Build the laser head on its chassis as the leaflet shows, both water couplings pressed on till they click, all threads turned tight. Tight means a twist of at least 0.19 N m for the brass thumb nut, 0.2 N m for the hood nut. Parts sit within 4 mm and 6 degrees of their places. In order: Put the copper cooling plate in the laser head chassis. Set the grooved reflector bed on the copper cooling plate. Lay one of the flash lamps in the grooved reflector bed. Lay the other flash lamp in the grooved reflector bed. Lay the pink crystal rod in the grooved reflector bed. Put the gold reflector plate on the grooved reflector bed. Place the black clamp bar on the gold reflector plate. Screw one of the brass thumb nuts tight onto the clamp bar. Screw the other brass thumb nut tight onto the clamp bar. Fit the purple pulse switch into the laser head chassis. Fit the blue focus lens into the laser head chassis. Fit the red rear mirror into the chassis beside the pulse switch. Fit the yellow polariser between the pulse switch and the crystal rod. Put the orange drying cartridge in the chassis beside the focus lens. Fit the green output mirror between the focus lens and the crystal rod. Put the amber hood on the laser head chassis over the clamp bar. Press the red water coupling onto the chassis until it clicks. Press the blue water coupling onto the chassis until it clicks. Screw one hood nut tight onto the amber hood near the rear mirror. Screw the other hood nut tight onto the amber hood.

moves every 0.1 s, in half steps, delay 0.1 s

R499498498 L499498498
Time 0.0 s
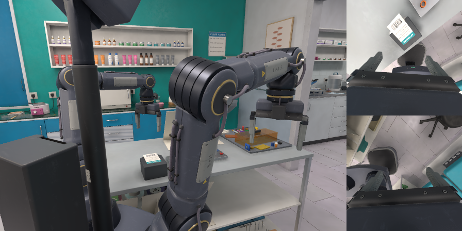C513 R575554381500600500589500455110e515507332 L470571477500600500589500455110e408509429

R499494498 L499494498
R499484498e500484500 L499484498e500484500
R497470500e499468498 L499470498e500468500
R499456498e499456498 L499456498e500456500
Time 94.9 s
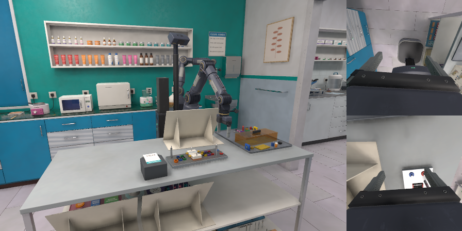C513 R588606557502600500533500405101e564495610 L605540771500600500527500404110e528478785

R591504573503500490500
R588504576502500491500
R589504579503500492500e516498512
R583504579503500492500
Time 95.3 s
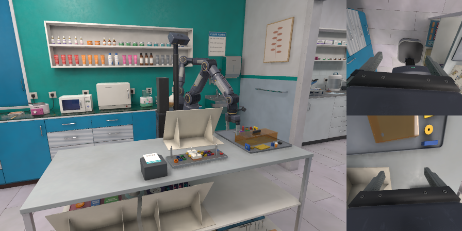C513 R607607572508600502533499405101e568494613 L605541771500600500527500404110e528478785

R578504583504500491500
R576504589503500490500
R572504594503500490500
R565504596503500492500
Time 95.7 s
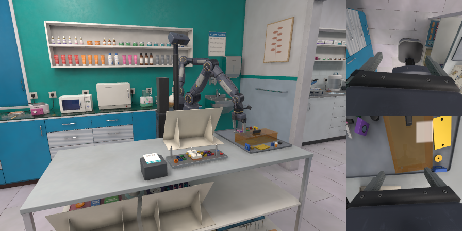C513 R624609589514599504532500405101e572493617 L605541771500600500527500404110e528478785

R559504601503500492500
R554506605503502492500
R541504608503500490500
R532504611503500490500
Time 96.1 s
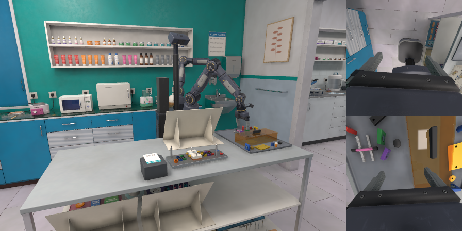C513 R635610607518598506532500405101e576493620 L605541771500600500527500404110e528478785

R521504616504500491500
R510510610503500492500
R502522601503500492500
R494536585503500492500
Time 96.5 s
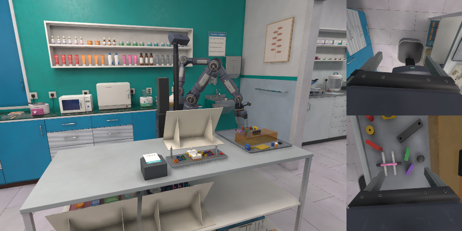C513 R641612633525597508532500405101e582491629 L605540771500600500527500404110e528478785

R493544552
R496540522
R496526505501500498500
hold
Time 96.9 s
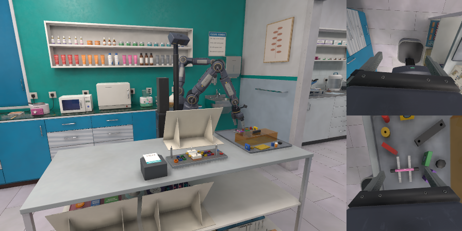C513 R640621642527596509532500405101e589495631 L605541771500600500527500404110e528478785

hold
hold
R500510500498500499496
R498522499
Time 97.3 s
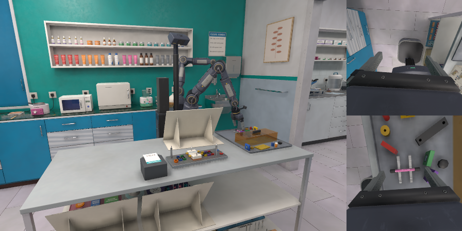C513 R640621642528596509532500405101e590495631 L605540771500600500527500404110e528478785

R498532499
R498532499
R499528502
R499520502
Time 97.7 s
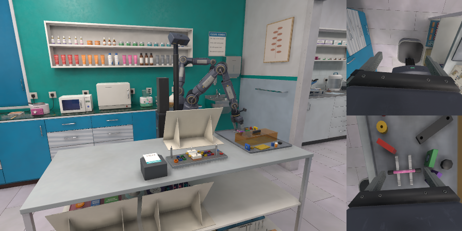C513 R640628642528596509532500405097e595500631 L605541771500600500527500404110e528478785

R497510500
hold
hold
R497498500500500500491
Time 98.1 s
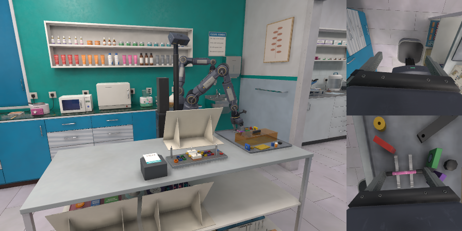C513 R640630642528596509532499405097e596501630 L605541771500600500527500404110e527478785

hold
hold
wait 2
R500498500500500500495
hold
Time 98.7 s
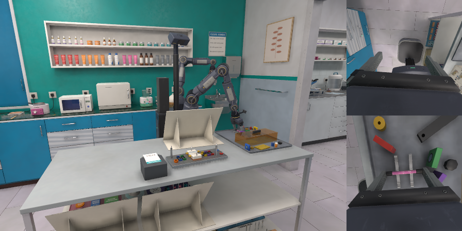C513 R640630642528596509532500405091e596501630 L605541771500600500527500404110e528478785

hold
R497498500
hold
hold
hold
R497498500
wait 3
R497470498500504500500
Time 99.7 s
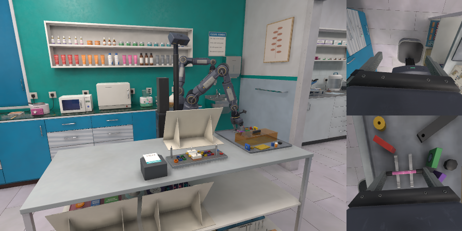C513 R640630642528596509532500405091e596501630 L605541771500600500527500404110e528478785

R498440493502508501500
R496416475500516503500
R495412449502522504500
R494422418502526504500
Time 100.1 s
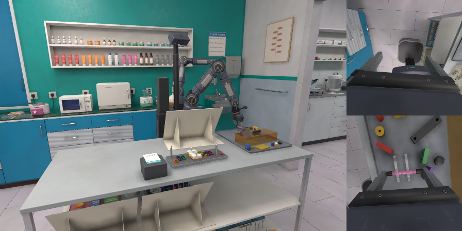C513 R639615636527596507521501402091e584491631 L605541771500600500527500404110e528478785

R491444398504526505500
R489466384504526505500
R485482384502526507500
R480490383501526506500
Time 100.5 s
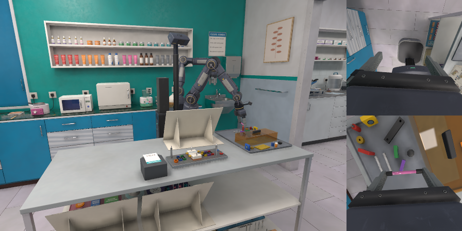C513 R637607614524597504503504400091e576490625 L605541771500600500527500404110e528478785

R476494382502526504500
R472496384502526504500
R469496384501526506500
R462494384501526506500
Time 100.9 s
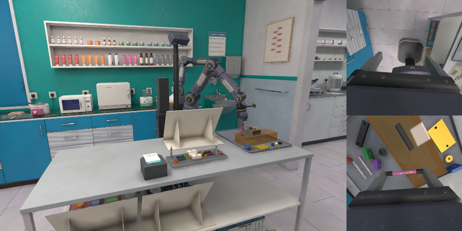C513 R633607593522598502486505401091e575492621 L605540771500600500527500404110e528478785

R455496387502526504500
R448496389502526504500
R444494391501526506500
R438494399501526506500
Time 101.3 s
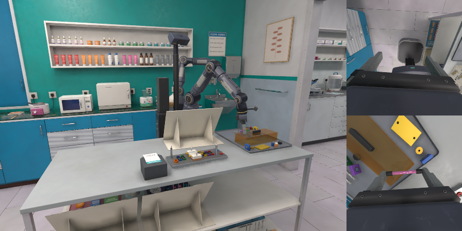C513 R623606566518598500466506406091e574497613 L605540771500600500527500404110e528478785

R431494401502526504500
R423494405502526504500
R419496412501526506500
R413496420501526506500
